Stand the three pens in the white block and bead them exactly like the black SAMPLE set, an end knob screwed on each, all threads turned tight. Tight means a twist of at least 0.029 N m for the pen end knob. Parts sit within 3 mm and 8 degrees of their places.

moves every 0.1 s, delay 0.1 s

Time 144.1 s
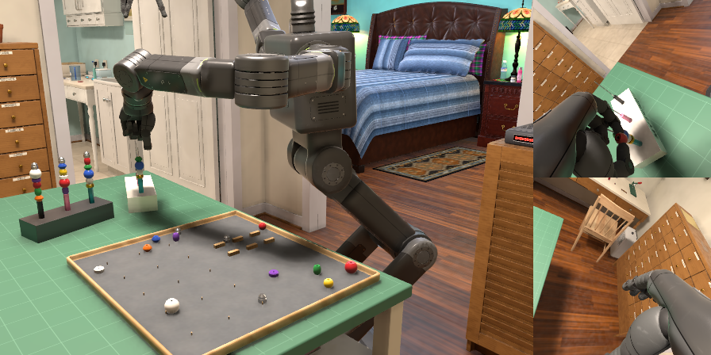C516 R404484668500600499404500473096t515488623i521606624m504606625r487607622l472604602e486467718 L427565546501600500534500406002t517465606i519441607m507455563r490457556l478459551e497519480

L483494513500494501500
L493498506t501497499l500499500
L498499502500499501500t501498499i500502499m500501501r500500501l500500501
Lm500501503r500501502l501501502
Lr500501503l501501503
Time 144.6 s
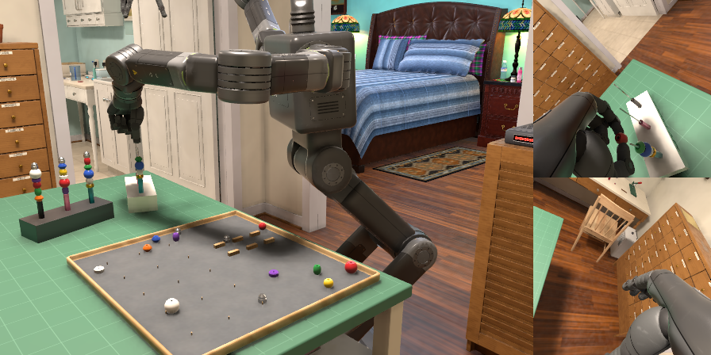C516 R404484668500600499404500473096t515488623i521606624m504606625r487607622l472604602e486467718 L422563549500600500539500408002t517466606i518441607m507456564r490457557l478459552e493518483

Lm500500503r500501502
hold
hold
L501499499
L502499498
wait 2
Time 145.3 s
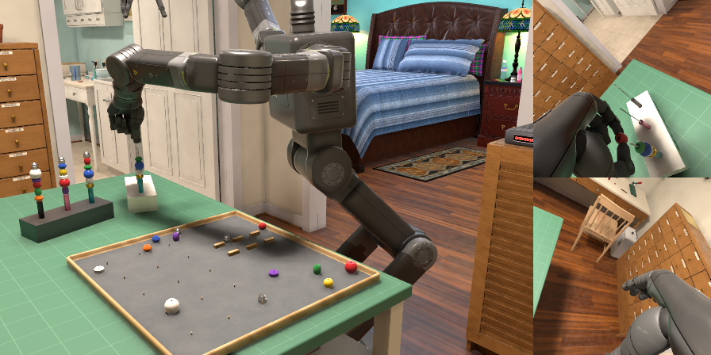C516 R404484668500600499404500473096t515488623i521606624m504606625r487607622l472604602e486467718 L422563549500600500539500408002t517466606i518441607m507456567r490458559l479459554e493518483

hold
L501500500m500500501r500501501l500501501
L501503500
L501505499
L501505499
L501504499
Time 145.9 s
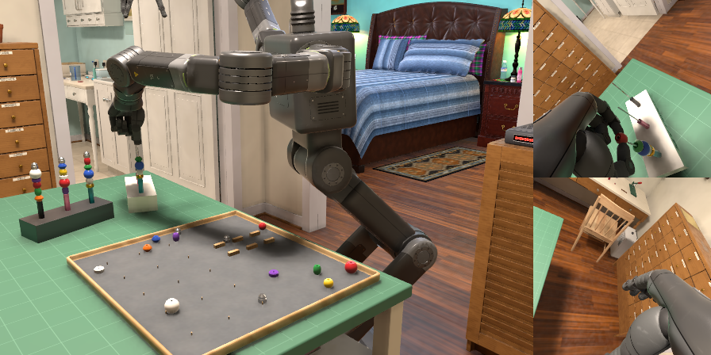C516 R404484668500600499404500473096t515488623i521606624m504606625r487607622l472604602e486467718 L422565549500600500539500408002t517466606i518441607m507456568r490459560l478460555e493519483

L501504500
L501504500
L501504500
L500503499
hold
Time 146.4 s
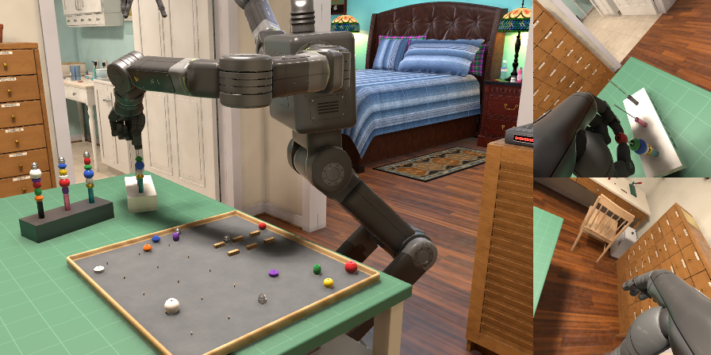C516 R404484668500600499404500473096t515488623i521606624m504606625r487607622l472604602e486467718 L422567549500600500539500408002t517466606i518441607m507456568r490459560l478460555e493520483

hold
L501500500
L501505500
L502509500
L502509499
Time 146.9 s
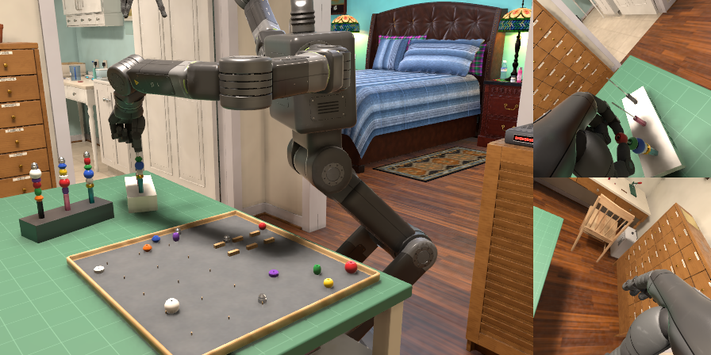C516 R404484669500600499404500473096t515488623i521606624m504606625r487607622l472604602e486467718 L422569549500600500539500408002t517466606i518441607m507456568r490459560l478460555e493521483

L501506499
hold
hold
hold
Lt500499500i500501500
Lt499500500i500501500
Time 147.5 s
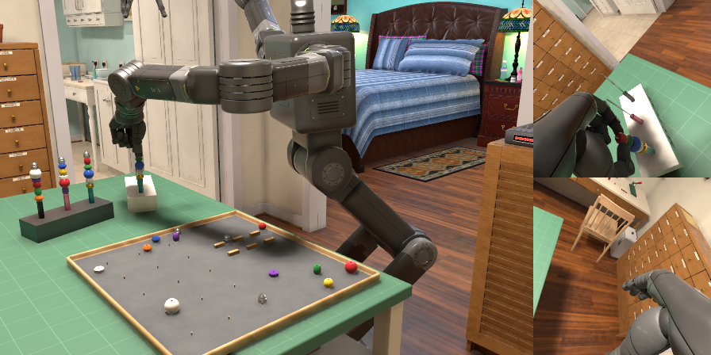C516 R404484668500600499404500473096t515488623i521606624m504606625r487607622l472604602e486467718 L422572549500600500539500408002t517466606i518441607m507456568r490459560l478460555e493522483

Lt500501500i500499500
Lt500502500i500498500
Lt501503500i500497499
Lt500503500
Lt500503500i499496500m500500502r500500502l500500501
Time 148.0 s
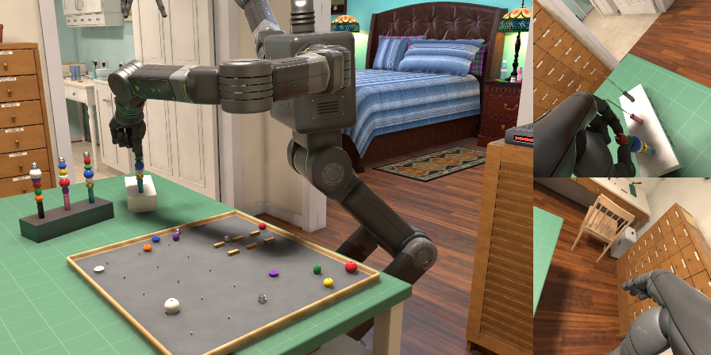C516 R404484668500600499404500473096t515488623i521606624m504606625r487607622l472604602e486467718 L422572549500600500539500408007t517469606i518438607m507456568r490459560l478460555e493522483

Lm500501504r500501503l500500502
Lm500501505
Lr500500502l500500502
L501495499m500500502r500500502
L501488499r500500502l501500502e500492500
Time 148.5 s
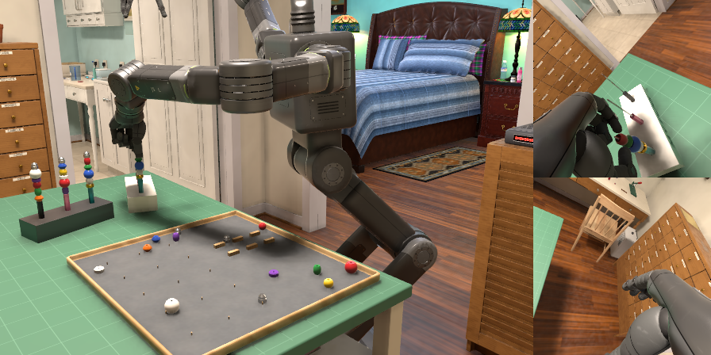C516 R404484668500600499404500473096t515488623i521606624m504606625r487607622l472604602e486467718 L422571549500600500539500408010t517471606i517435608m507457573r490460564l478460558e493522483

L503480496500499500500m500500501r500500502e503488498
L506474490500497500500
L512477479500494500500
L519488466500490500500l500501501
L522502458500487500500
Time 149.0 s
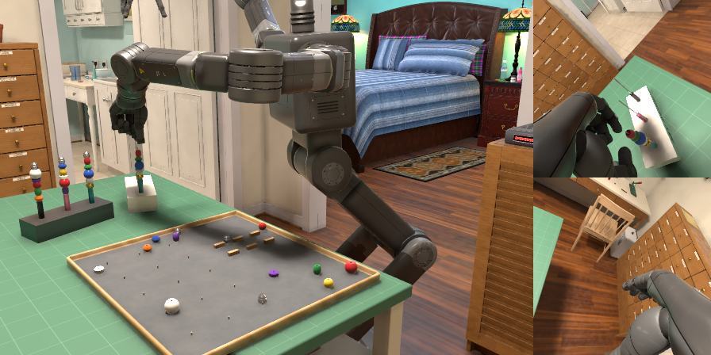C516 R404484669500600499404500473096t515488623i521606624m504606625r487607622l472604602e486467718 L427562541500600500547500412010t517471606i517435608m507457574r490460566l479461559e502517478

L522515458500485500500
L522524460500483500500e544505484
L520528463500483500500
L519529464500483500500
L518531466500483499500
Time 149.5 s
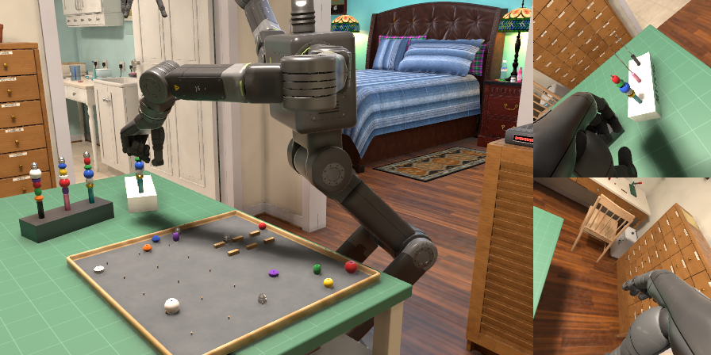C516 R404484668500600499404500473096t515488623i521606624m504606625r487607622l472604602e486467718 L438574520499600500571500430010t517471606i517435608m507457574r490460566l479461560e525521471

L518532466500483500500
L518532466500483500500
L519533465500483500500
L518532465500485500500
L517527467499487500500
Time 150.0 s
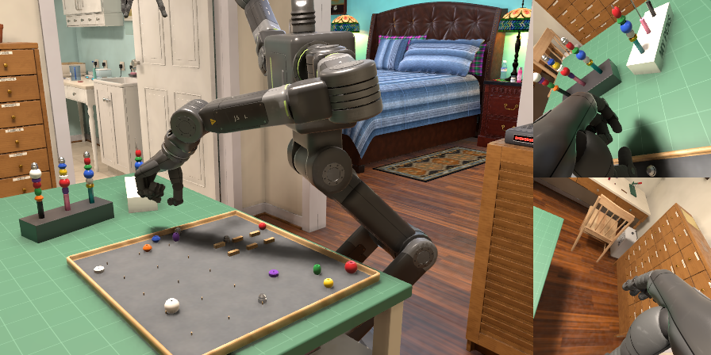C516 R405484668500600499404499473096t515488623i521606624m504606625r487607622l472604602e486467718 L448591502500600500589500454010t517471606i517435608m507457574r490460566l479461560e541524470

L515519471499490500500
L511511480500494500500
L506506488
L502502495
hold
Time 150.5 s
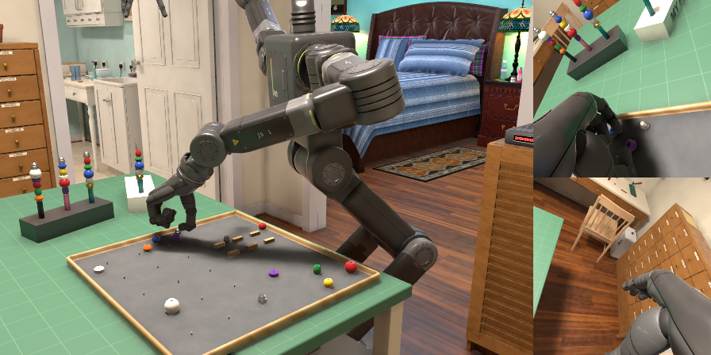C516 R405484668500600499404499473096t515488623i521606624m504606625r487607622l472604602e486467718 L454597493500600500593500463010t517471606i517435608m507457574r490460566l479461560e548524470

L500499500
hold
L500499500500499500500
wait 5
L499500501
L498500501
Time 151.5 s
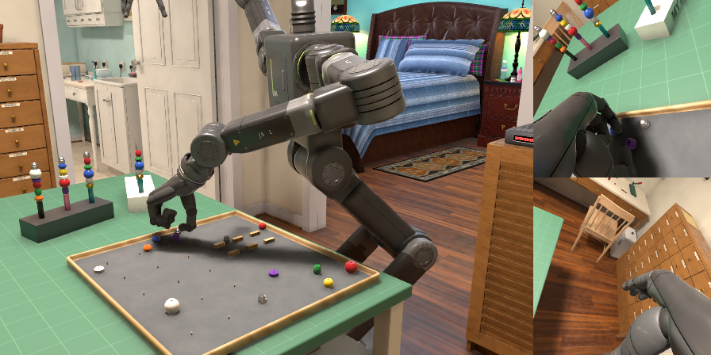C516 R405484668500600499404499473096t515488623i521606624m504606625r487607622l472604602e486467718 L454597493500600500593500464010t517471606i517435608m507457574r490460566l479461560e548524470

hold
hold
hold
L501505500
L501510500
L500513500
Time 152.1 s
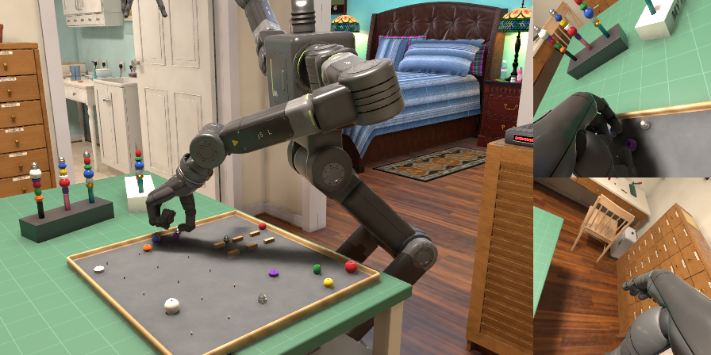C516 R405484668500600499404499473096t515488623i521606624m504606625r487607622l472604602e486467718 L454598493500600500593500464010t517471606i517435608m507457574r490460566l479461560e547524470

L499511500
L500508500
L500505501
hold
hold
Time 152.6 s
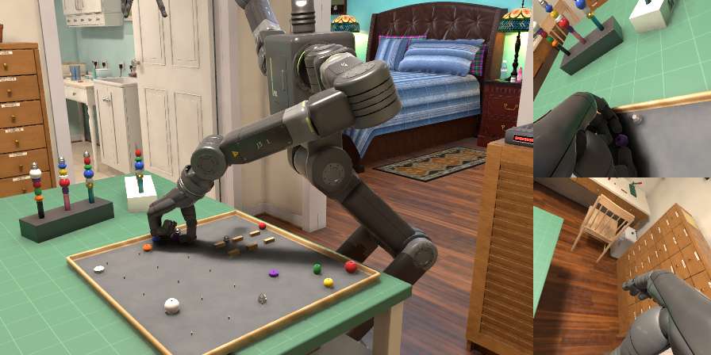C516 R405484668500600499404499473096t515488623i521606624m504606625r487607622l472604602e486467718 L454604493500600500593500464010t517471606i518435607m507457574r490460566l479461560e546525470

L500501500
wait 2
Lt500497500i500502501
Lt500495500i500504501
hold
Li500505500
Li500505500
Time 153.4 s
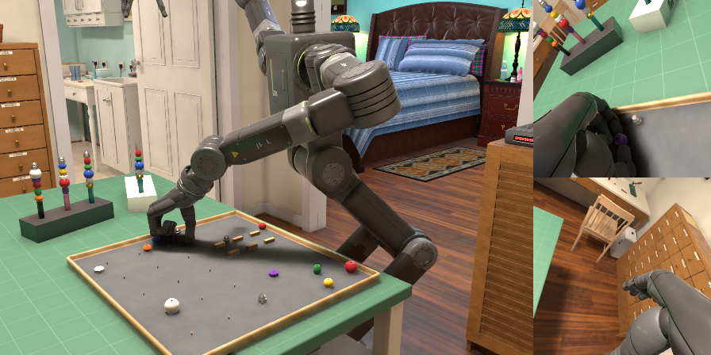C516 R405484668500600499404499473096t515488623i521606624m504606625r487607622l472604602e486467718 L453604493500600500593500464004t517467606i518438607m507457574r490460566l479461560e546525470

Lt500499500
Lt500502500i500501500
L501501500t501499499i501502499m500500498r500500498l500499498
Lt501497498i501503498m500500497r500500497l501500497
Lm500500497l501500497
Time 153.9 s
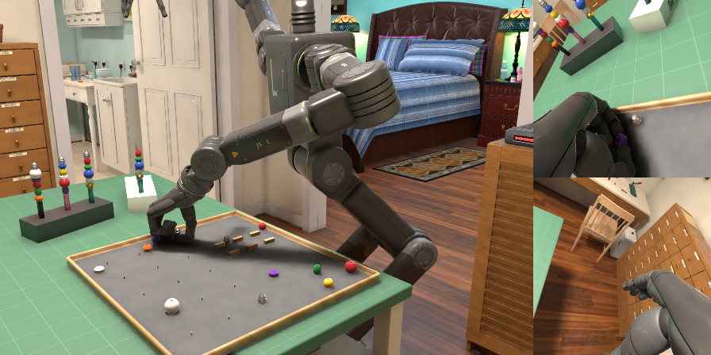C516 R405484668500600499404499473096t515488623i521606624m504606625r487607622l472604602e486467718 L454604493500600500593500464002t518467606i519441607m507457572r490460564l479461558e546525470

Lt500496498i500504499m500500497r500500497l501499497
Lm500500497r500500497l501500497
Lm500500497l500500498
L500499499t500496499m500500497r500500497l500500498
L500496499m500500497l500500498
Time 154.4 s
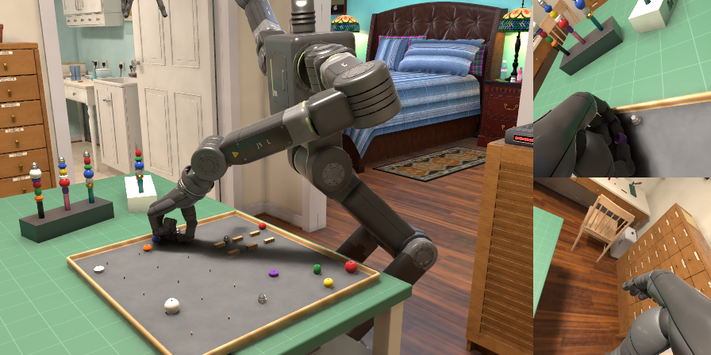C516 R405484668500600499404499473096t515488623i521606624m504606625r487607622l472604602e486467718 L454604493500600500593500464001t518466605i518442607m507457567r491460560l479461554e546525470

L499491500
L498484504i501505498m500500497r499499498l500499498
L495478510
L488476523499498500500
L482476536500497500500m500499499r500499499l500499499e479498499
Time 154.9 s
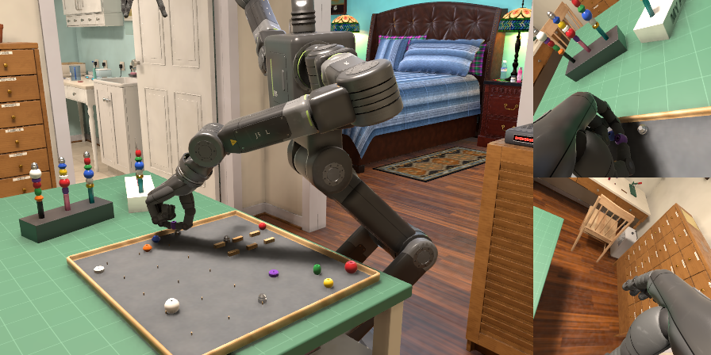C516 R405484668500600499404499473096t515488623i521606624m504606625r487607622l472604602e486467718 L452596497500600500594500465001t518466606i519442608m507457564r490459557l479460552e545524470

L479472543500496500500e473496499
L480470542500495500500
L481469541500494500500m500499499r500499499l500499500
L481468540500494500500
L481467540500494500500
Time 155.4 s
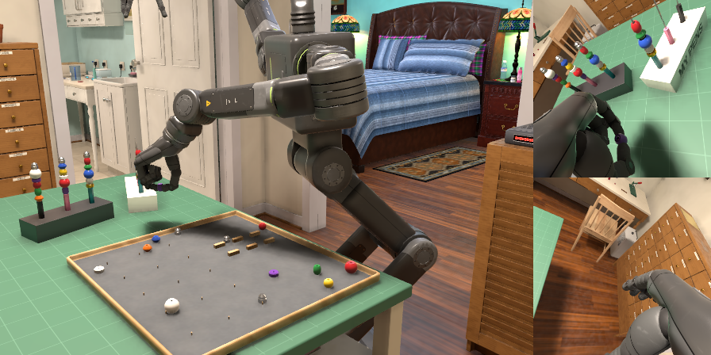C516 R404484668500600499404499473096t515488623i521606624m504606625r487607622l472604602e486467718 L440580519500600499596500474002t518466606i519442608m507455562r490458556l478458551e529522470

L481468540500494500500
L481469541500494500500
L481471541500494500500e453487516
L480473542500494500500e452484520
L479476543500495500500e452486524
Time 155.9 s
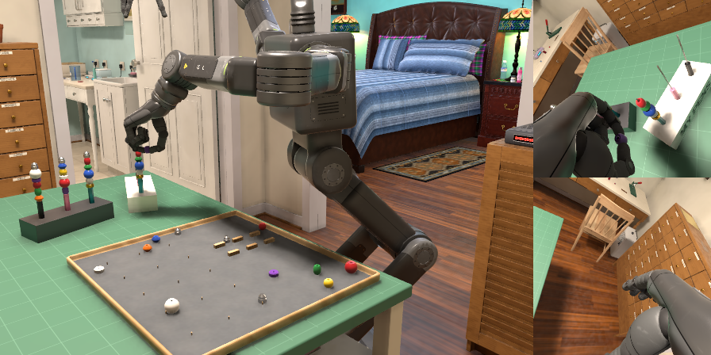C516 R404484668500600499404500473096t515488623i521606624m504606625r487607622l472604602e486467718 L429564540500600499599500485002t518466606i519442608m507455562r490458556l478458551e505516476

L479483545500495500500e452488529
L479492546500495500500e453491533
L482501538500496501500
L487509529
L493509516501499500500
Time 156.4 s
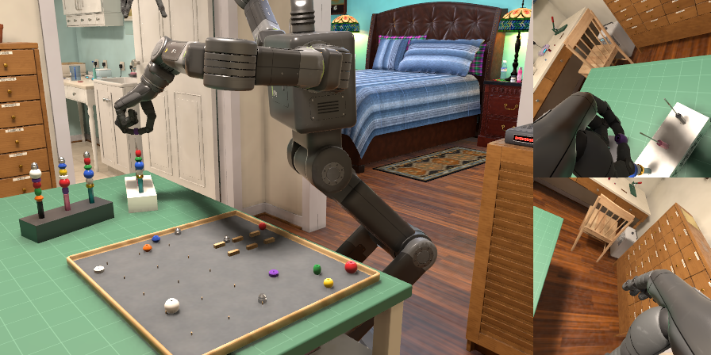C516 R404484669500600499404500473096t515488623i521606624m504606625r487607622l472604602e486467718 L418562561500600499600500492002t518466606i519442608m507455562r490458556l478458551e483513491

L497505507501499500500
hold
hold
hold
hold
hold
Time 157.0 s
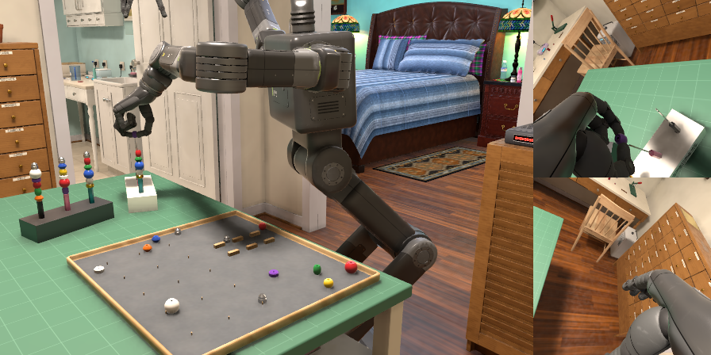C516 R404484669500600499404500473096t515488623i521606624m504606625r487607622l472604602e486467718 L417563563500600500600500493002t518466606i519442608m507455562r490458556l478458551e481514492

hold
L502499498
hold
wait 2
L501500499
L502502499
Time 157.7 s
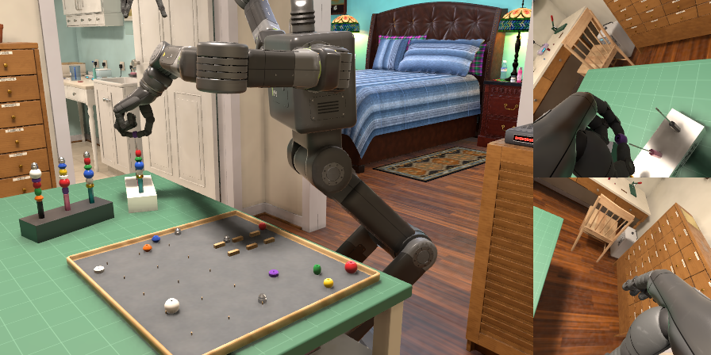C516 R404484669500600499404500473096t515488623i521606624m504606625r487607622l472604602e486467718 L418563563500600500600500493002t518466606i519442608m507455562r490458556l478458551e482515492

L503504499
L502505499
L501505499
L501505499
L501504499
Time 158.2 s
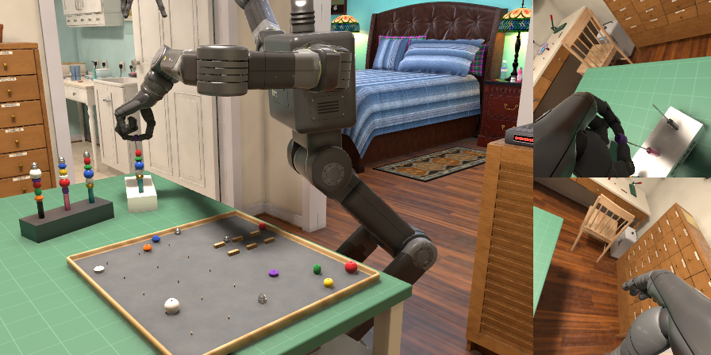C516 R404484669500600499404500473096t515488623i521606624m504606625r487607622l472604602e486467718 L418566563500600500600500493002t518466606i519442608m507455562r490458556l478458551e482516492

L501504499
L501503499
hold
hold
L501500499
L501506499
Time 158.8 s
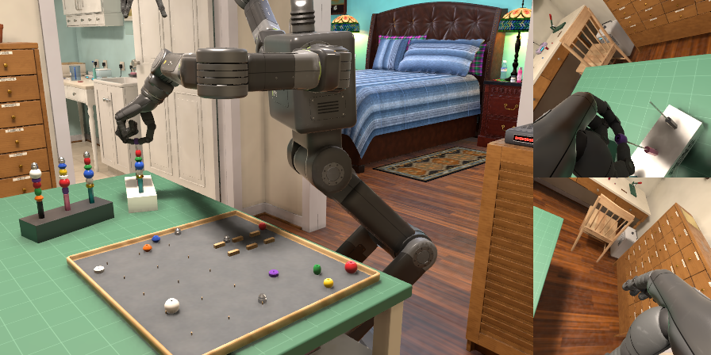C516 R404484669500600499404500473096t515488623i521606624m504606625r487607622l472604602e486467718 L418568563500600500600500493002t518466606i519442608m507455562r490458556l478458551e482517492

L501514499
L500524499e499510501
L500530499
L501529499
L501524500
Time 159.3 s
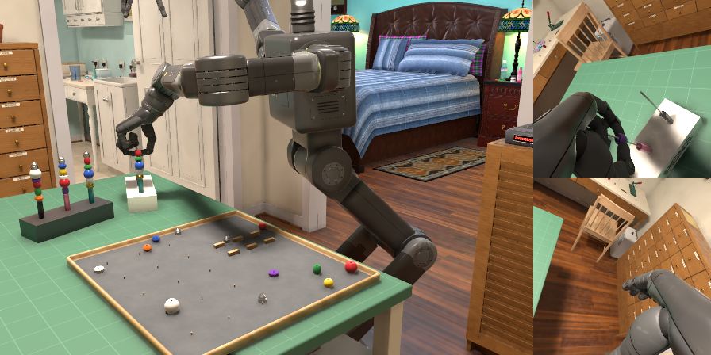C516 R404484669500600499404500473096t515488623i521606624m504606625r487607622l472604602e486467718 L418579563500600500600499493002t518466606i519442608m507455562r490458556l478458551e481523492

L501517500
L501509499
hold
L501500499
hold
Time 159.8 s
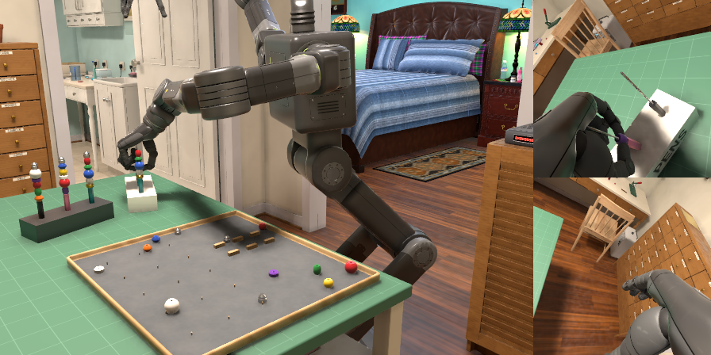C516 R404484669500600499404500473096t515488623i521606624m504606625r487607622l472604602e486467718 L418585563500600500600500493002t518466606i519442608m507455562r490458556l478458551e481526492

hold
Lt501497499i501504498r500499500
Lt500499500i500501500r500499500
Lt500501500i500499500r500501500
Lt500501500r500501500
Lt500502500i500498500
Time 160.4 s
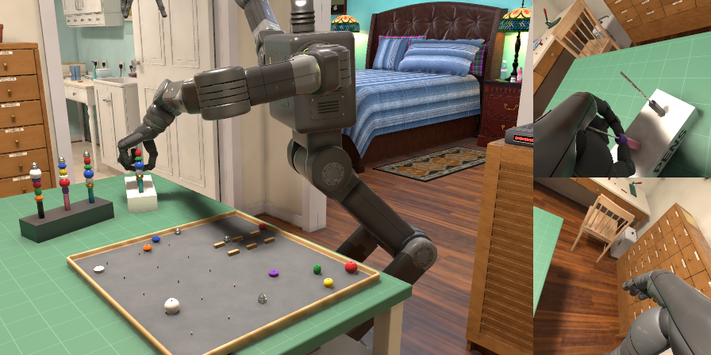C516 R404484669500600499404500473096t515488623i521606624m504606625r487607622l472604602e486467718 L418585563500600500600500493004t518467606i518441608m507455562r490458556l478458551e481526492

Lt500503500i500498499
Lt500506501i499493499m500501502r500500501l500501501
Lt499508501i498491500m500501506r500502503l500500503
Lt499506501r500501506l500501504
Lt499503499m500500506r500501504l501502506
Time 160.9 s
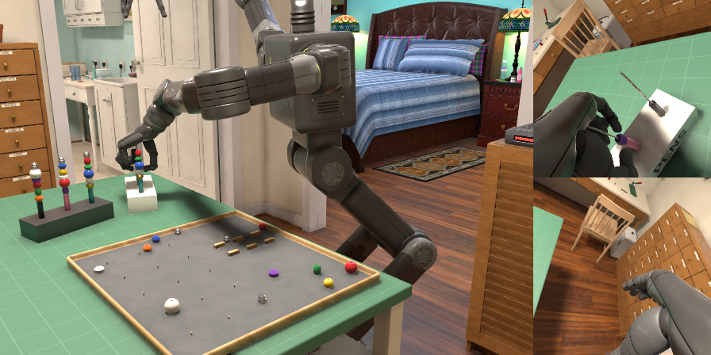C516 R404484669500600499404500473096t515488623i521606624m504606625r487607622l472604602e486467718 L418585563500600500600500493016t517475607i517432608m507456567r490460559l478459554e481526492

Li500499500m500500506r500500503
Lm500500505r500500502l500500502
L500497499r500500502l500500502
L500491499m500500502r500500502
L501482499r500500502
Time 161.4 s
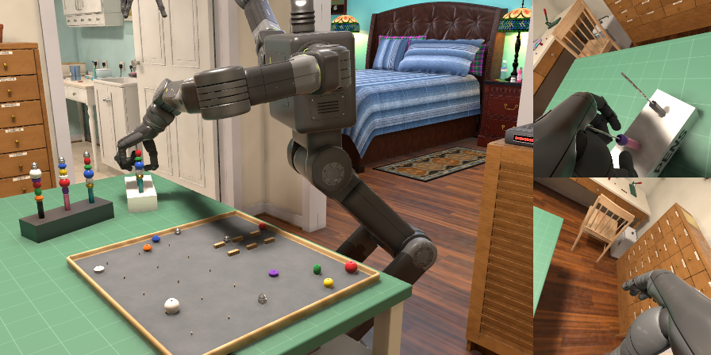C516 R404484669500600499404500473096t515488623i521606624m504606625r487607622l472604602e486467718 L418584563500600500600500493017t517476606i517431608m507456574r490460564l478460559e481526492

L501471499r500500502
L501462498500499500500e501477498
L502457493501496499500e503474497
L505460484503492497500e510479491
L508473471507485494500e519489483
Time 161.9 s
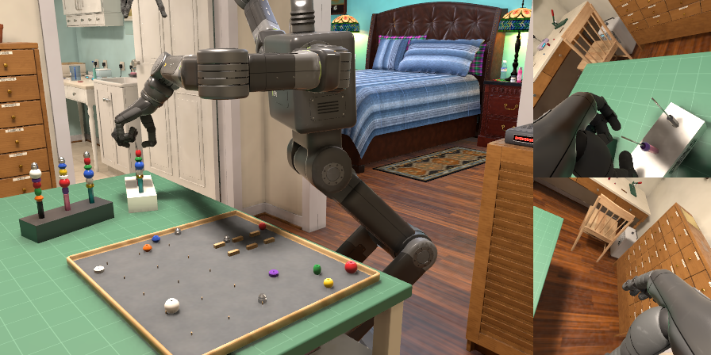C516 R404484669500600499404500473096t515488623i521606624m504606625r487607622l472604602e486467718 L419566560502600502600498499017t517476606i517431608m507456574r490460566l478460559e484516490

L511486459509479492500e526496478
L515497453509475492500e529500478
L517501453509475492500
L520504455508475492500
L523506455507474492500
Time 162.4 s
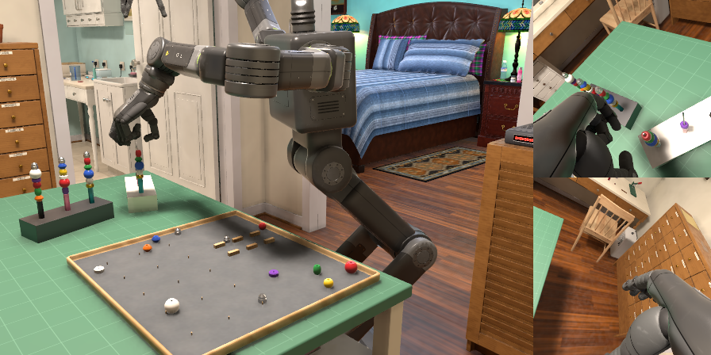C516 R404484668500600499404500473096t515488623i521606624m504606625r487607622l472604602e486467718 L428563538510597522590482539017t517476606i517431608m507456574r490460566l478460559e500516479

L526508455506474492500
L529510455505474492500
L532511456504474492500
L534512457503474492500e540501487
L536513458503474493500
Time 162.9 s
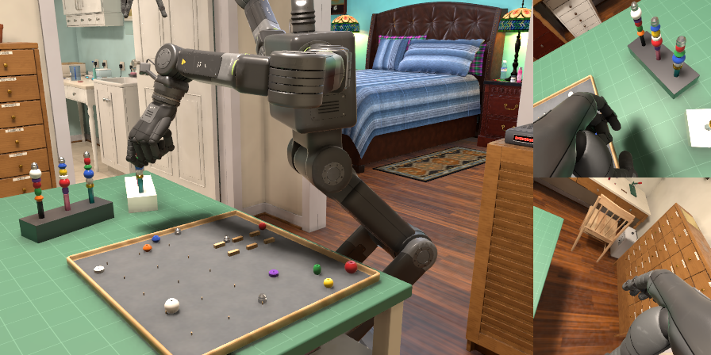C516 R404484668500600499404500473096t515488623i521606624m504606625r487607622l472604602e486467718 L444569516509593536559466573017t517476606i517431608m507456574r490460566l478460559e520518472

L537513460502475493500
L539514461500476493500
L540515463500476493500
L541515465499476494500
L542515466498477494500
